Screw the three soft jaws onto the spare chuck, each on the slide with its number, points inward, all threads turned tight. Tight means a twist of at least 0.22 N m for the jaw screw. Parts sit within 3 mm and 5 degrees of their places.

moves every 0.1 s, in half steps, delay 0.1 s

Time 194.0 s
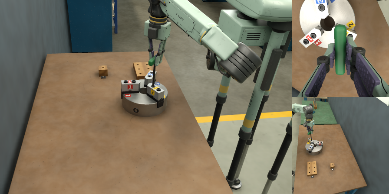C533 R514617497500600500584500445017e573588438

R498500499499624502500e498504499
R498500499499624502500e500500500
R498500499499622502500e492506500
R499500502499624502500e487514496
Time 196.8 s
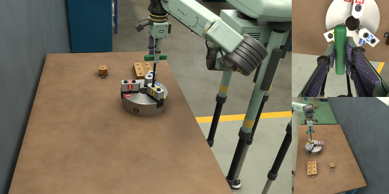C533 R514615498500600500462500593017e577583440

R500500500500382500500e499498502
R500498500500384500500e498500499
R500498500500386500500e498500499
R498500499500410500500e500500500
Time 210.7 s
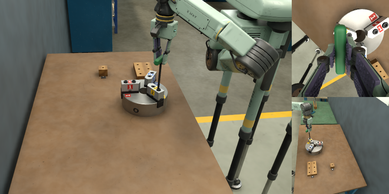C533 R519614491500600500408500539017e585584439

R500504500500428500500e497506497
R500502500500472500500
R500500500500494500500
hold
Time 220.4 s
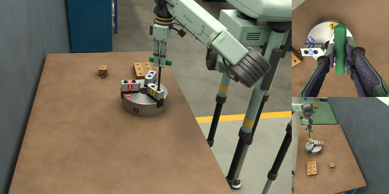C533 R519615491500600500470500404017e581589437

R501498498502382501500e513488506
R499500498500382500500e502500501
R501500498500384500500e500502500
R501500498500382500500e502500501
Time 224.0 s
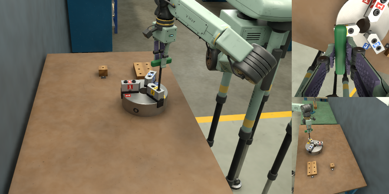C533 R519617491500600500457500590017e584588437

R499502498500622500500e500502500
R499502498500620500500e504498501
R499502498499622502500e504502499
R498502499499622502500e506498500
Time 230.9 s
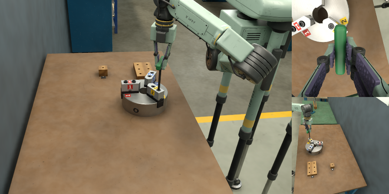C533 R519617491500600500592500462017e584588437

R498502501500622500500e500500500
R499502502499624502500e502500501
R499502502499624502500e498502499
R499502502500626500500e480524490
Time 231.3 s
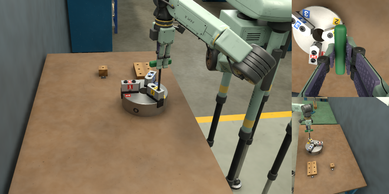C533 R519617491500600500529500404017e583588437

R498500501500616500500e478526489
R498494499502566501500
R500488500501506502500e513484506
R500486500499446502500e537454517
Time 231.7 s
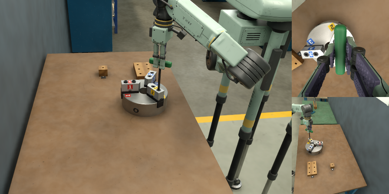C533 R518617491501600500458500409017e580592436

R500492500499404502500e538452520
R501498498502386501500e522478511
R501502498502384501500e504500501
R501500498500384500500e500502500
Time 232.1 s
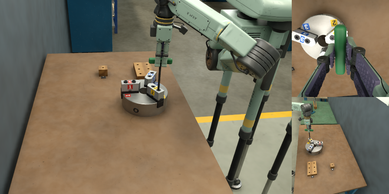C533 R519615491500600500513500401017e586584439

R501500498500382500500e502500501
R502498499500380500500e502498501
R502500499500382500500e500502500
R502500501500384500500e502500501
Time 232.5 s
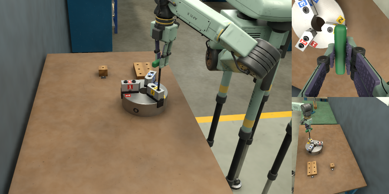C533 R519616491500600500583500444017e586585438

R502500501500386500500e502500501
R502498501500382500500e498500499
R502500501500382500500e500500500
R500500500500384500500e499502498
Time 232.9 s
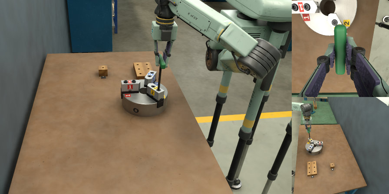C533 R519616491500600500597500525017e586585439

R502500501500382500500e499504498
R501500502500382500500e502498501
R501500502500384500500e502500501
R499498502500382500500e500500500
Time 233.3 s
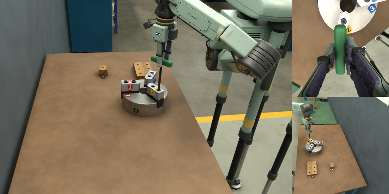C533 R519616491500600500547500588017e586585438

R499498502500382500500e500498500
R499500502500384500500e498500499
R499500502500382500500e498500499
R498500501500382500500e498500499
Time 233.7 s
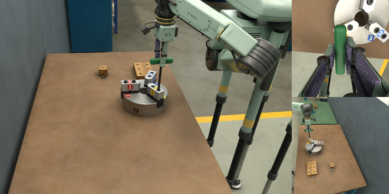C533 R519616491500600500464500593017e586584439

R498500499500382500500e498500499
R500500500500382500500e500500500
R500500500500386500500e496504499
R498498501500414500500e499496502
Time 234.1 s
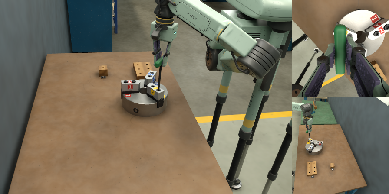C533 R519616491500600500406500535017e586584439

R498500499500442500500e498500499
R500506500500472500500
R500514500500490500500e497510495
Re499506498
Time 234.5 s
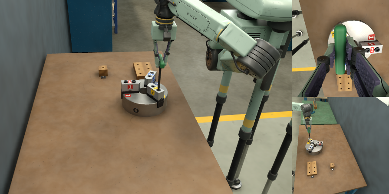C533 R519616492500600500400500490017e586585438

R500504500
hold
hold
R500502500500546500500
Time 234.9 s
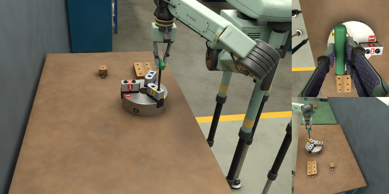C533 R519617492500600500401500489017e586585438

R500502500500590500500e481526488
R500502500500614500500e495510496
R502502501500614500500e502502499
R502502501500616500500e501504498
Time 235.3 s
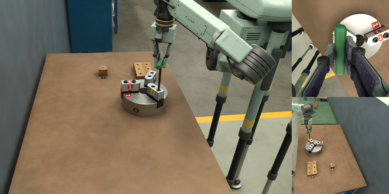C533 R519617491500600500408500539017e583588437

R501502498500614500500e502502499
R501502498500612500500e506498500
R501502498500614500500e508496500
R499502498500614500500e508496502
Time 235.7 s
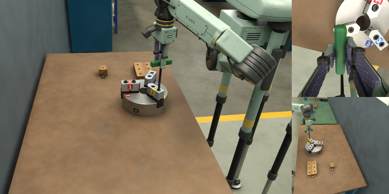C533 R519617491500600500467500594017e584589437

R499502498500616500500e502504499
R499502498500614500500e501504498
R499502498499614502500e504500499
R498502499499616502500e508494502
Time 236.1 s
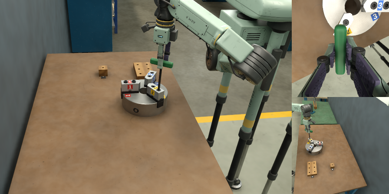C533 R519617491500600500546500589017e584588437

R498502499500614500500e499504498
R498502499500616500500e494506498
R498502499500612500500e500502500
R498502499500612500500e498502499
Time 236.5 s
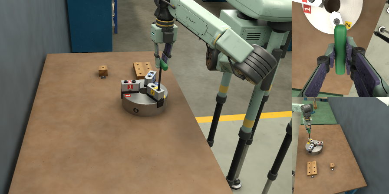C533 R519618491500600500597500526017e584589437

R498502499500614500500e496504499
R496502501500616500500e498500499
R498502501500608500500e506494502
R498502501500586500500e498500499
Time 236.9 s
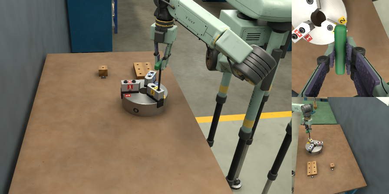C533 R519618491500600500585500448017e583589437

R500502500502558501500
R498502499502540501500e497508497
R500502500500536500500e508492502
R499502502499532502500
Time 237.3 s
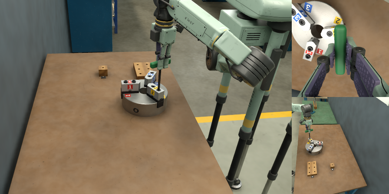C533 R519618491500600500551500414017e583590436

R499500502500528500500
R498500499500518500500
hold
hold
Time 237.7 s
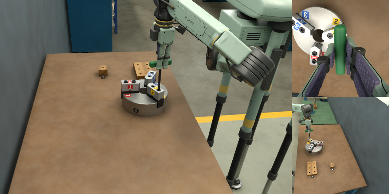C533 R519618491500600500536500407017e582590436

R498488501500496500500
R498478501500480500500e511472512
R498472501500440500500e520458518
R498472501499400502500e512468514
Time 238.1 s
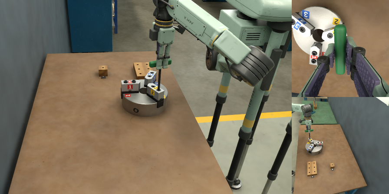C533 R518617491501600500540500408017e583588437

R490490505499380502500e493490504
R483500509500376500500e479498502
R477500514500378500500e472494504
R470500518500376500500e465492506
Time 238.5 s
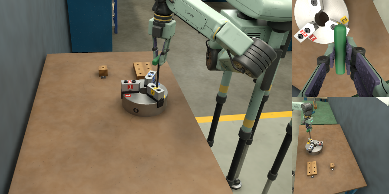C533 R517613492500600500593500463017e582584439

R462500522500380500500e462488508
R460500523502378501500e457490510
R457498525499378502500e453492511
R457500527499376502500e458482517
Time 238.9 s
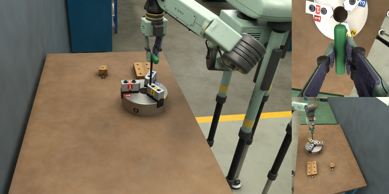C533 R509613496501600500588499548017e574582441

R457500527499376502500e463476520
R457500525499376502500e465478521
R462498522502376501500e460494515
R465500521502378501500e462498514
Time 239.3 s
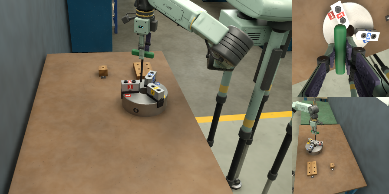C533 R500613502500600500518500598017e565577445

R470500518500374500500e469498512
R477500514499376502500e472500509
R487498509499374502500e480506503
R495500503500376500500e490506499
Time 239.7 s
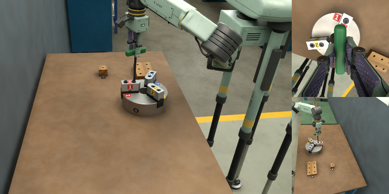C533 R494613505500600500435500576017e558577447

R498502499500378500500e498502499
R500506500500384500500e509488505
R500506500500420500500
R500502500500466500500
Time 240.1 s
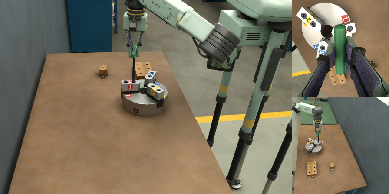C533 R493614506500600500400500499017e558577447

R500498500
hold
hold
hold
R500508500
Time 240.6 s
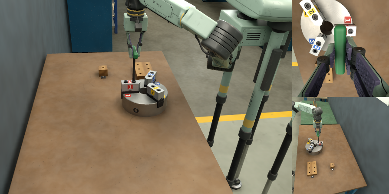C533 R493614506500600500401500484017e559575448

R502514501
hold
hold
hold
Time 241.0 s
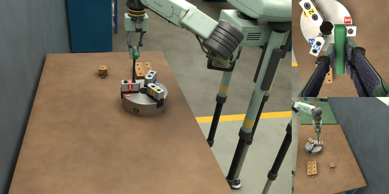C533 R493615506499600500401499484017e560575448

R500506500501500498500
R500500500
R500498500
R500498500
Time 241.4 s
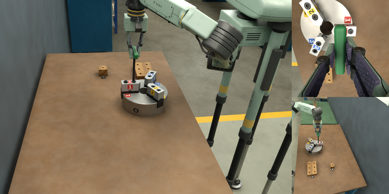C533 R493615506500600500401500484017e560575448

hold
hold
R500504500
R501508498
hold
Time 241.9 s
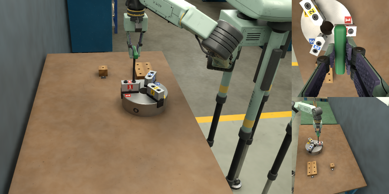C533 R493615506500600500401500484017e559575448

R500504500
hold
R500500500
hold
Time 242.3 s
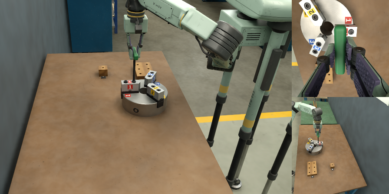C533 R493616506500600500401500484017e559576448

R500502500
R500504500
hold
hold
R500502500500546500500e481530488
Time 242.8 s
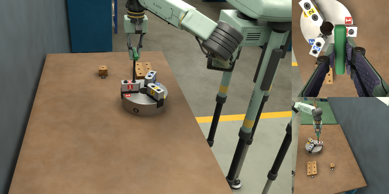C533 R493616506500600500401500484017e560576448

R500502500500592500500
R500502500500616500500
R502502501500616500500
R502502501500614500500e478536491
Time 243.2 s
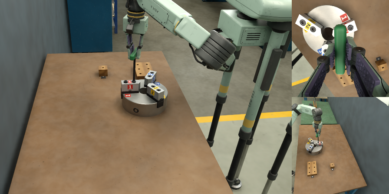C533 R493616506500600500407500535017e554584445

R501502498500614500500e497510497
R501502498500618500500e505500497
R501502498500618500500e502502499
R499502498500616500500e501504498
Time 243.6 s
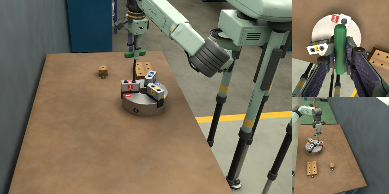C533 R494616505500600500463500593017e551588444

R499502498500614500500e504498499
R499502498500616500500e504496499
R498502499500614500500e500500500
R496502499500616500500e498502499
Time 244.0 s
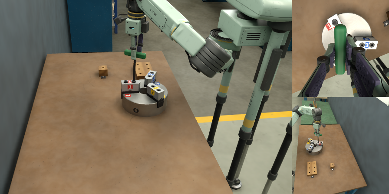C533 R494616505500600500544500590017e552588444

R496502499500616500500e502498501
R498502499499618502500e504496501
R498502499499616502500e500500500
R498502501499618502500e498502499
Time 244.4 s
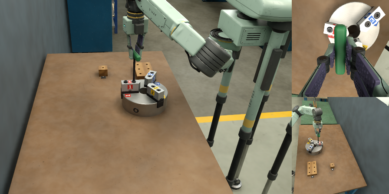C533 R493616505500600500596500529017e552588444

R496502501500616500500e501494502
R498502501500616500500e496504501
R498502501499616502500e494508500
R498502501499618502500e498502499
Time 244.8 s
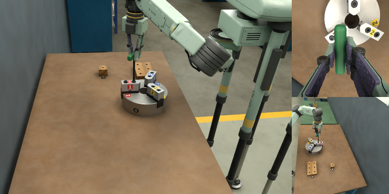C533 R493616505500600500586500449017e551588444

R498502501500616500500e502496501
R499502502499616502500e502498501
R499502502499618502500e500502500
R499502502499616502500e486520498
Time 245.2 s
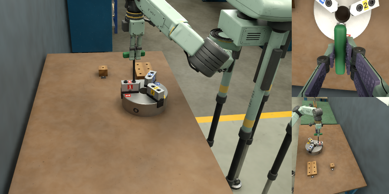C533 R493616505500600500519500402017e551588444

R499500502500606500500e490512499
R499494502500560500500e502494501
R500488500499506502500
R500486500499446502500
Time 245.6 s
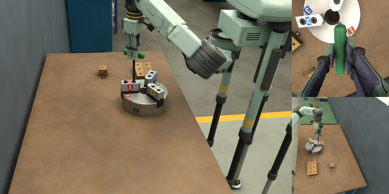C533 R493616506501600500453500412017e549589444

R499494498501404502500
R499498498502388501500
R501500498502386501500e527468508
R501498498500382500500e517478507
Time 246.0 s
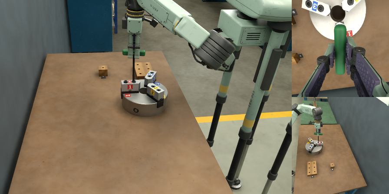C533 R493615505500600500507500400017e555581446

R501500498500380500500e508492502
R501498498500382500500e500500500
R501500498500382500500e499504498
R501500498500382500500e499504498
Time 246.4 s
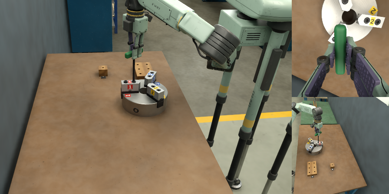C533 R493615505500600500579500439017e557578447

R502500499500384500500e504496501
R502498501500382500500e504498499
R502500501500382500500e501504498
R502500501500380500500e495510496
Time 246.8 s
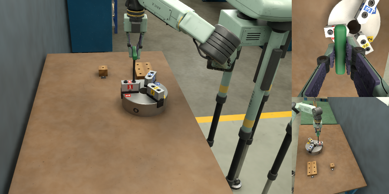C533 R493615505500600500598500518017e558578447

R502500501500382500500e502500499
R502498501500382500500e504496501
R501500502500382500500e502498501
R501500502500382500500e500500500
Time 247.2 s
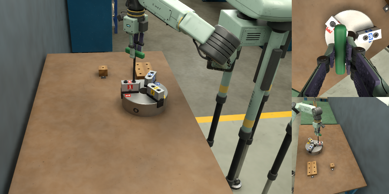C533 R494615505500600500551500586017e558578447

R501500502500382500500e498502499
R501498502500382500500e496504499
R499500502500382500500e501496502
R499500502500384500500e501494502
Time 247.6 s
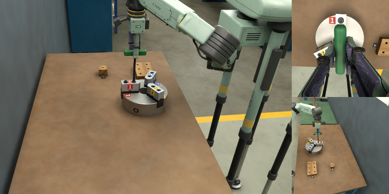C533 R494615505500600500469500595017e557579446

R499500502500382500500e496502499
R499498502500380500500e498500501
R498500501500386500500e496502501
R498500499500414500500e499498502
